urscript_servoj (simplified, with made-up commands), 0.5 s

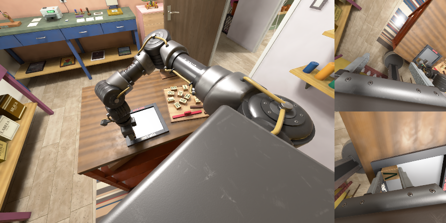R joints 90 15 -112 106 -69 -6 -71, 446 -117 905, 0 0 -100, 94 -34 0, 43. L joints 137 6 -142 61 -80 61 127, 584 238 1314, 1 0 -100, 0 -100 0, 110. Torso joints 800. Base. Head -43 53. Camera 88 -51 1491, 45 -41 -79, -68 -73 -1
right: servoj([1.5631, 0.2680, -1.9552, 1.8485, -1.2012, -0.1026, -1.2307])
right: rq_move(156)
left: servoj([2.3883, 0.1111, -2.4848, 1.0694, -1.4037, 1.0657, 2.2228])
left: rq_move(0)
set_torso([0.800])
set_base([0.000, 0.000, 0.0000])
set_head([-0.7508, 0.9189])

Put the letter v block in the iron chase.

right: servoj([1.5436, 0.2549, -1.9621, 1.8323, -1.1932, -0.1182, -1.2327])
right: rq_move(177)
left: servoj([2.3876, 0.1114, -2.4864, 1.0682, -1.4030, 1.0665, 2.2214])
set_base([0.000, 0.000, -0.0004])
